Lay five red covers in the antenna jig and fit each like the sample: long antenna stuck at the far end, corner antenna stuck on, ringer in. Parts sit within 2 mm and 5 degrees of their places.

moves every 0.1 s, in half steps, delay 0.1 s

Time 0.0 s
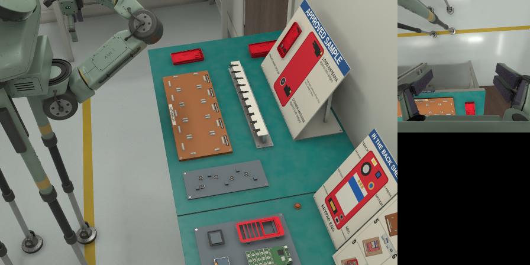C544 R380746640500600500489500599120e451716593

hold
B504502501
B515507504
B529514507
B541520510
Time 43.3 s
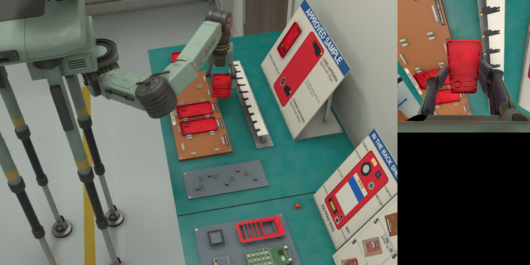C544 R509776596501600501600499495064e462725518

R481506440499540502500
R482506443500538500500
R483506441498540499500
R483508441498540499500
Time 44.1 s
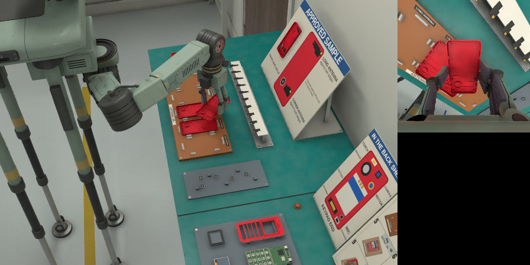C544 R501779571500600500580500440064e438724506

R482510443500538500500
R481510440500540500500
R481512440500540500500
R483512441500540500500
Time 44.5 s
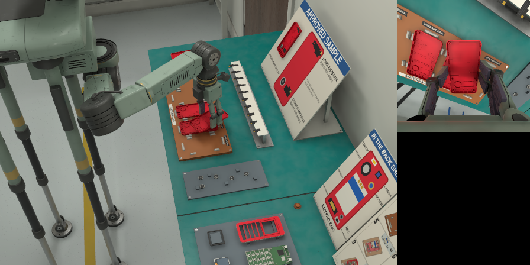C544 R497781557501600500557500418064e426725502

R482514443499540502500
R482514443499540502500
R485518448498540499500
R488520455498536499500
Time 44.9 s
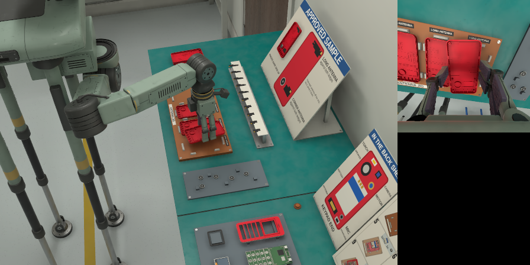C544 R493784546500600500534500406064e415725500

R492522474500522500500
R497520490
R500512500500502500500
hold
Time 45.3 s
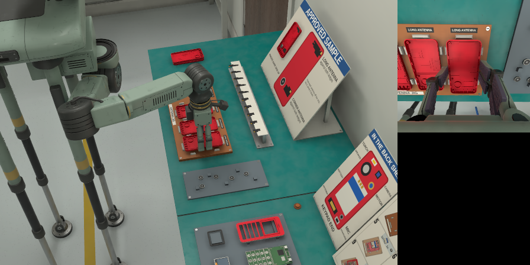C544 R492789540500600500517500402064e410726500

R500500500
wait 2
R500504500
R500508500
R500510500
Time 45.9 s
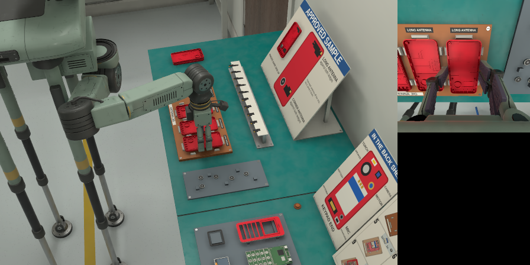C544 R492789540500600500517500401064e410726500

R500510500
hold
R500504500500500500510
R500504500500500500507
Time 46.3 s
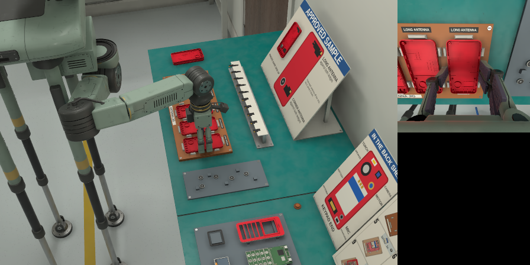C544 R492791540500600500517500401064e411727499

hold
hold
hold
hold
R499486504500492500500
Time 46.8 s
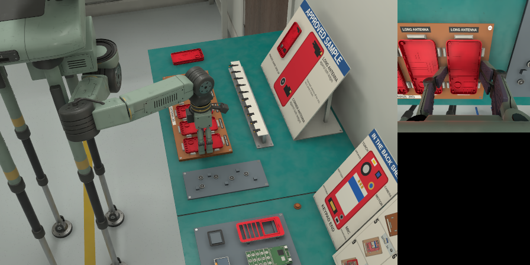C544 R492791540500600500517500401071e411727499

R498474512500484500511
R496474528500474500500
R495482545500466500500
R493488555500460500500
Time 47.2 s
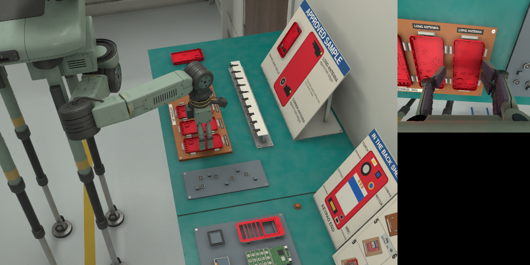C544 R491788543500600500528500404078e411726500

R493492555500460500500
R495492556500460500500
R493494555500460500500
R493494555500460500500
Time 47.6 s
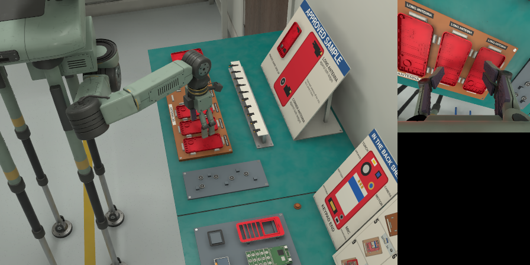C544 R490785554500600500554500416082e417726500

R493496555500460500500
R493496555502460501500
R493496555502460501500
R493496555500460500500
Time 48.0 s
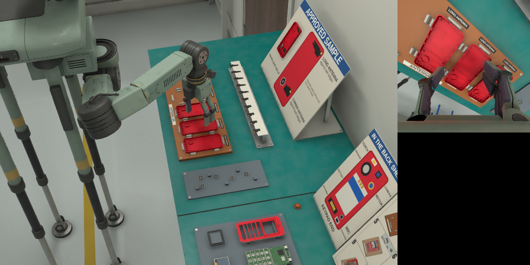C544 R488784566501600500576499435082e425727501

R493496555500460500500
R493496555500460500500
R493498555502460501500
R493498555502462501500
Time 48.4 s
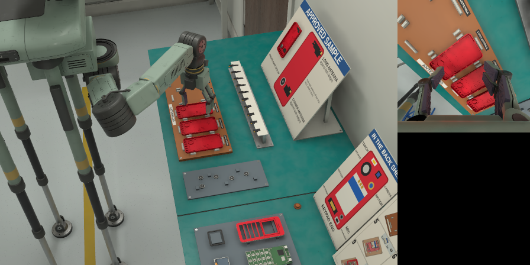C544 R487783578501600500592499461082e435727504

R493498557500460500500
R493498555500460500500
R495498556500460500500
R495498556502460501500
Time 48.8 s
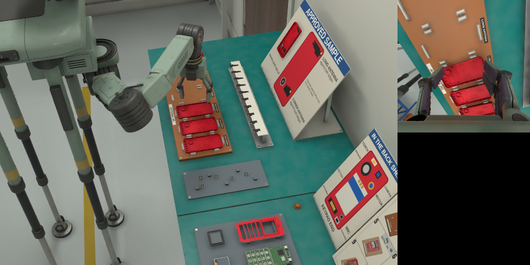C544 R485783589501600500599499489082e446727508

R493498555500460500500
R494498553500462500500
R494498553500462500500
R493498555502460501500
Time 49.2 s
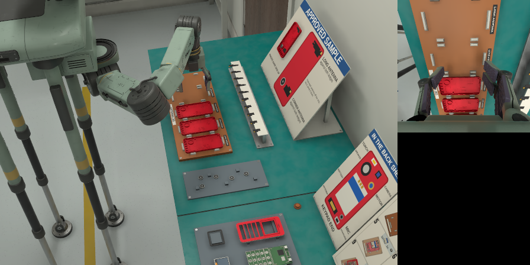C544 R484783601500600500598500518082e458727515

R493498557502458501500
R493498555500460500500
R493500555500460500500
R494500553500462500500
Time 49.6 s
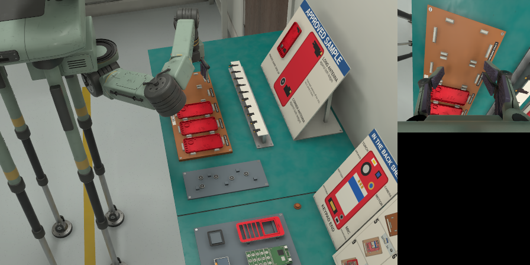C544 R483782613500600500589500546082e469727524

R493500555502460501500
R493500555502460501500
R493500555500460500500
R493500557501460498500
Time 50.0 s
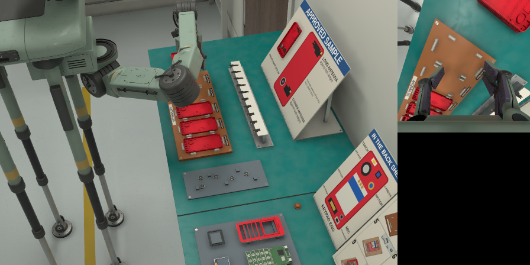C544 R482782624500600500572500570082e479728534

R493500555503462499500
R493500555502460501500
R494500553500460500500
R493500555500460500500
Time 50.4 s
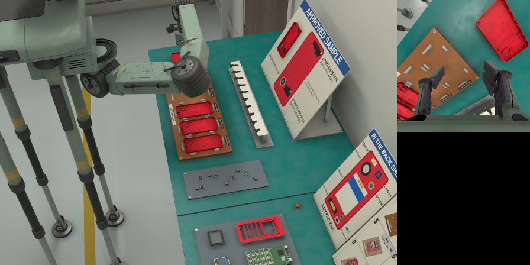C544 R480782636500600500548500588082e486729546

R493500555500460500500
R493502555500460500500
R493502555500460500500
R493504557503460499500
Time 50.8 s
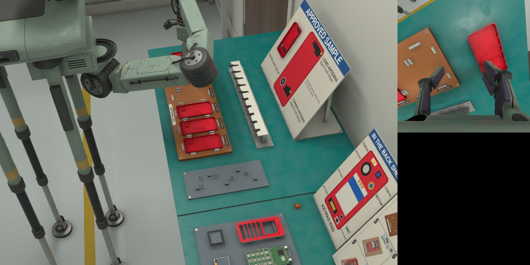C544 R479782647500600500521500598082e492731559

R493504555503460499500
R494504553500460500500
R493508549500462500500
R495512532500474500500
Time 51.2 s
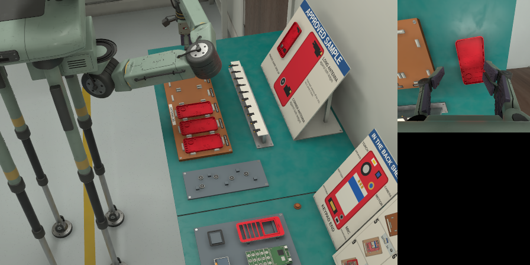C544 R477783659500600500491500600082e495733571

R498514512502488501500
R499510502503496499500
hold
hold
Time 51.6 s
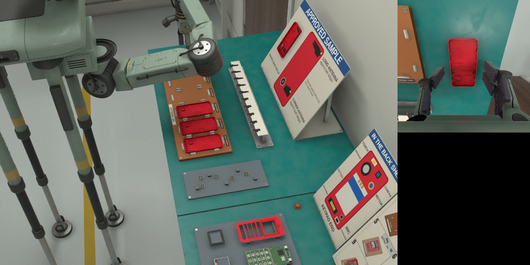C544 R477785663499600500479500598082e497735576

hold
hold
R498516499500498500500
R496530499
R498530499
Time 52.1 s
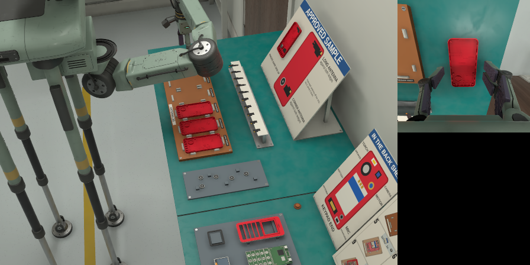C544 R477787663500600501478500598082e497736575

R500518500
R500510500
hold
hold
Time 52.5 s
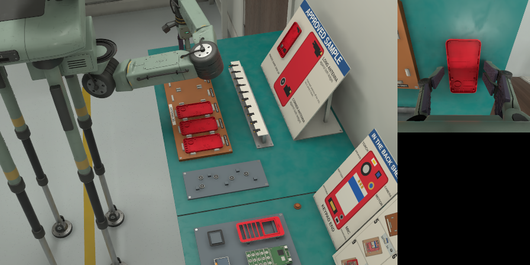C544 R476791663500600501478500597082e497738575

R500500500500500500476
hold
hold
hold
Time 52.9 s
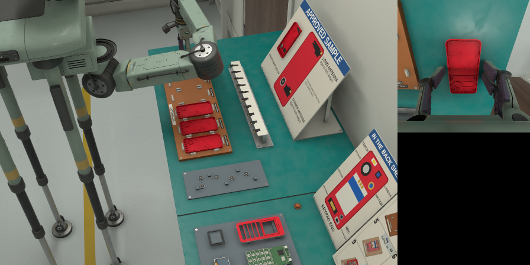C544 R476792663500600501478500597078e497738575

hold
hold
hold
hold
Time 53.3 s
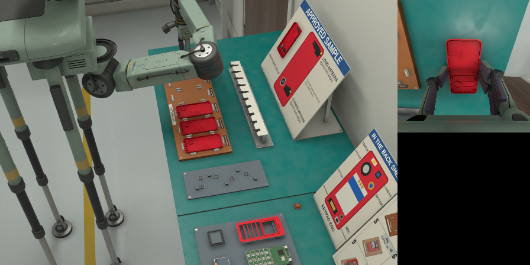C544 R476792663500600500478500597064e497738575

R500500500499500502490
hold
hold
hold
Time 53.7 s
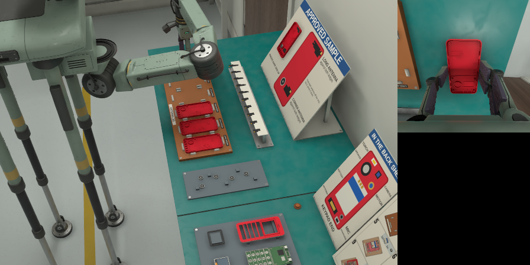C544 R476791663499600500478500597064e497738575

hold
R498494499500504500500
R499486497500512500500
R500484494500524500500
R501486490500534500500
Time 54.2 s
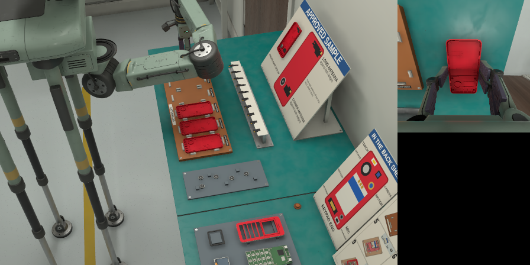C544 R476790663500600500483500599064e497737575

R501488485500538500500
R500490483500540500500
R502492484500540500500
R502494484500540500500
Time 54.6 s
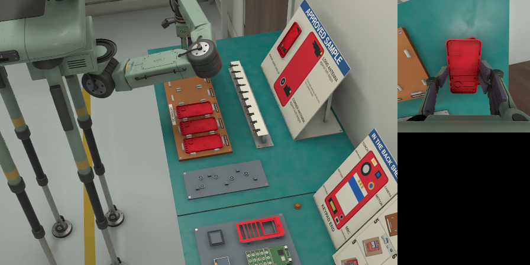C544 R476787660500600500512500599064e496734572

R500496483500538500500
R500496483500538500500
R500496481500540500500
R500496481500538500500
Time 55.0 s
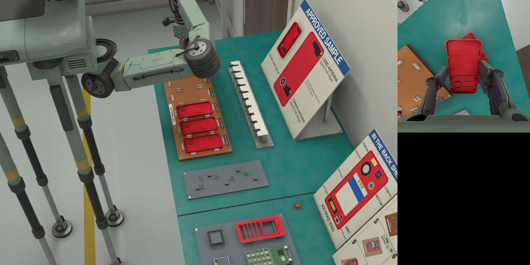C544 R476787657500600500536500593064e494730568

R500496483500538500500
R502496484499538502500
R502496484499538502500
R500498481500538500500
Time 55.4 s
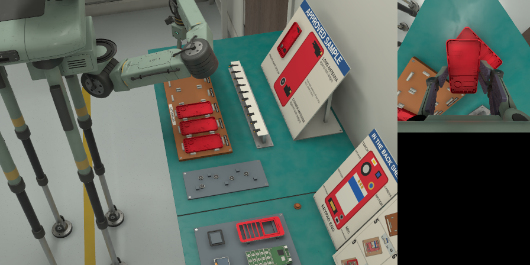C544 R476786652500600500564500577064e492727564

R500498481500540500500e490490480
R500498483500540500500e500514483
R500498483500540500500e502518484
R500498481500538500500
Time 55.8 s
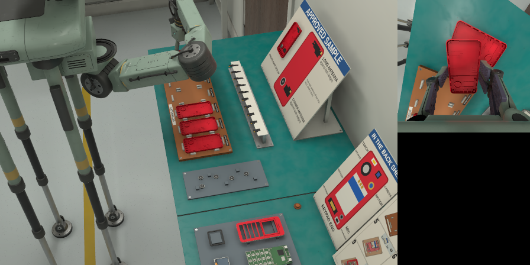C544 R476785649500600501584500555064e491726559

R500498481500538500500
R500498481500540500500
R502498482500540500500
R502498484500540500500e495504483
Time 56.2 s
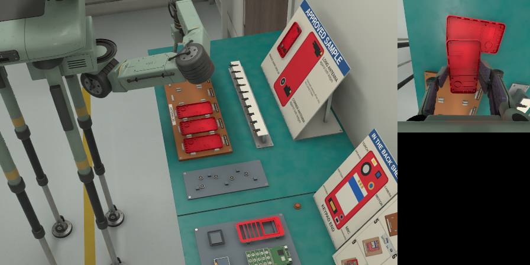C544 R477785645500600501596500529064e489726555

R500500483500538500500e503522486
R500500481500538500500e497514484
R500500481498540499500
R500498481498538499500
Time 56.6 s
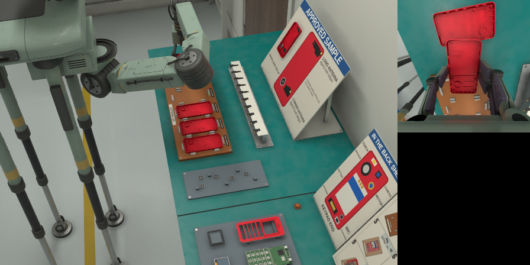C544 R477785641500600501600500504064e488727551

R500498481500538500500
R500500483502538501500
R500500483500540500500e499516485
R500500481499540502500e502524484
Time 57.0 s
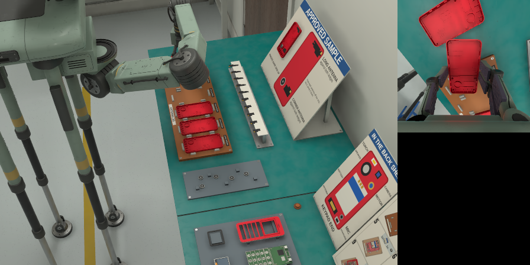C544 R477785637501600500596500472064e485724547

R502500482499540502500e494508481
R500500481500538500500e485490482
R500500483500540500500
R500500481500538500500
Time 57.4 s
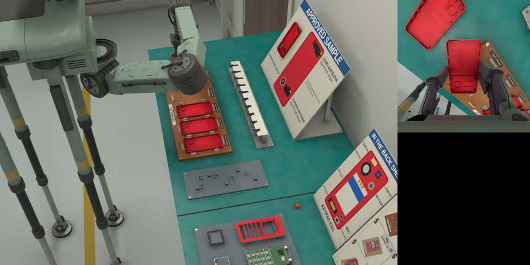C544 R477784633500600500584500445064e483726543

R500502481500538500500e487496483
R500502481500540500500e498520482
R500502483500538500500e499520485
R502502484500538500500e489502483
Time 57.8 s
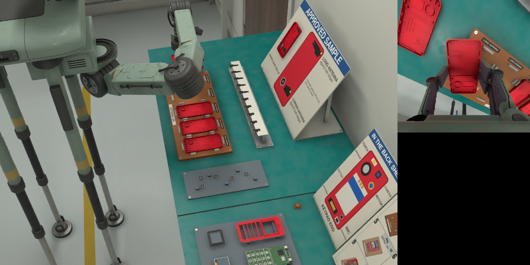C544 R477785629500600500564500424064e481726539

R500502481498540499500e483486483
R500502481500540500500
R500504483500540500500
R500506483500538500500
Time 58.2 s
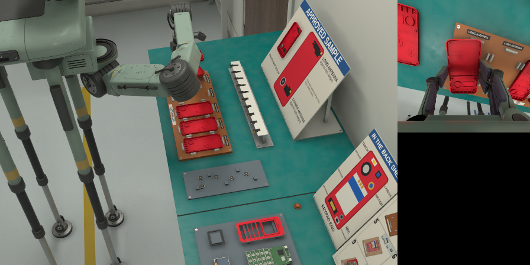C544 R477785625500600500540500408064e478725535

R501508485500534500500e494510487
R501512492500528500500e508532490
R501514496e510526497
R501514498e506514500
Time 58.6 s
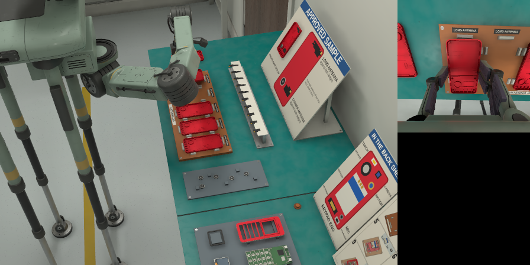C544 R477787623500600500519500402064e477727532

R498508499500500500500
hold
hold
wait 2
R500504500
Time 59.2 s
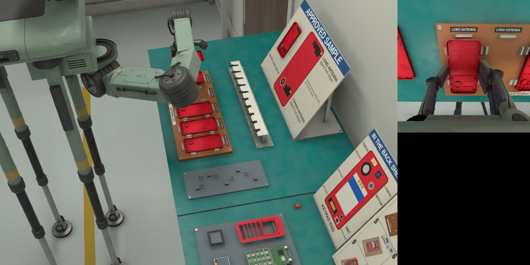C544 R477789623500600500518500402064e477729532

R500508500500502500500
R500512500
R500510500
R500508500
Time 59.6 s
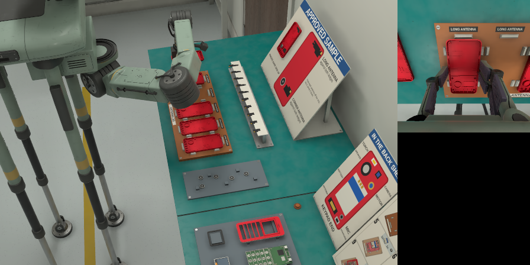C544 R477790623500600500517500401064e477729532

R498506499500500500510
R499504497500500500507
hold
hold
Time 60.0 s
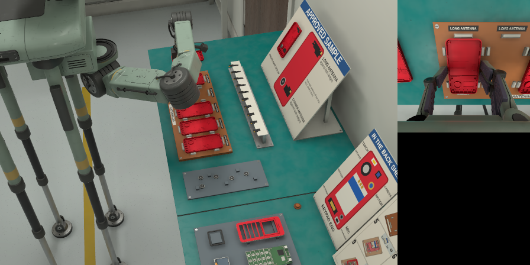C544 R477792622500600500517500401071e478730532

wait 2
R500492500
R499484502500498500500
R501482504500486500500
R501486509500474500511
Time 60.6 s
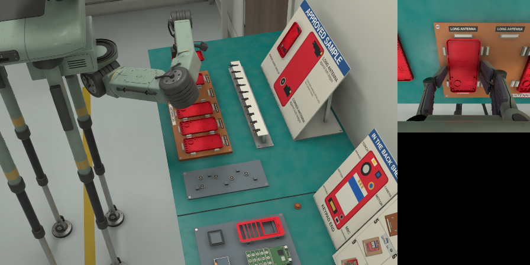C544 R477790623500600500517500402071e477729532

R500490513500466500500
R499492515500462500500
R500494517500460500500
R500496517500460500500
